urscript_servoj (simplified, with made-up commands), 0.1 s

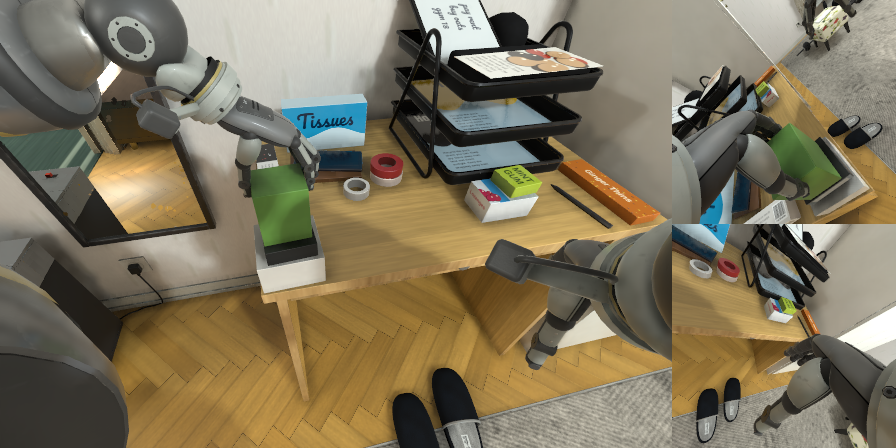R joints 124 33 -76 140 -124 109 -84, 577 -44 896, 0 0 -100, 100 0 0, 81, tips 13 -10 103, 18 89 104, 3 90 105, -11 90 102, -24 88 86. L joints 19 87 34 133 96 -64 0, 573 277 912, -2 2 -100, -75 67 2, 65, tips 13 -1 105, 17 -78 105, 3 -79 105, -10 -78 102, -24 -74 92. Torso joints 77. Camera 353 44 1156, 59 38 -71, 55 -84 0
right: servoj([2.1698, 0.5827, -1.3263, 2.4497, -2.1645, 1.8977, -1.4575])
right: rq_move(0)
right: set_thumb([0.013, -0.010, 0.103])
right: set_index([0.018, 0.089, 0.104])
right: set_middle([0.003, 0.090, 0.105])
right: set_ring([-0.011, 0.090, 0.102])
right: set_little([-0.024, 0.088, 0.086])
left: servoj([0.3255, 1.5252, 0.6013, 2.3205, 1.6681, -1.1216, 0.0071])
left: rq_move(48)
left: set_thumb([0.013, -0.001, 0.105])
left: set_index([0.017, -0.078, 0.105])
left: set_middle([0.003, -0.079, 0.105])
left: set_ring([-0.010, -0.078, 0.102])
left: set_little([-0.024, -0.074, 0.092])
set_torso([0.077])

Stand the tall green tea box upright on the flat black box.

right: servoj([2.1707, 0.5849, -1.3267, 2.4459, -2.1650, 1.8937, -1.4619])
right: set_thumb([0.013, -0.008, 0.104])
right: set_index([0.018, 0.087, 0.105])
right: set_middle([0.003, 0.088, 0.105])
right: set_ring([-0.011, 0.088, 0.102])
right: set_little([-0.024, 0.087, 0.087])
left: servoj([0.3250, 1.5262, 0.6007, 2.3204, 1.6682, -1.1216, 0.0072])
left: rq_move(96)
left: set_thumb([0.013, -0.010, 0.106])
left: set_index([0.017, -0.072, 0.106])
left: set_middle([0.003, -0.078, 0.105])
left: set_ring([-0.010, -0.076, 0.102])
left: set_little([-0.023, -0.077, 0.091])
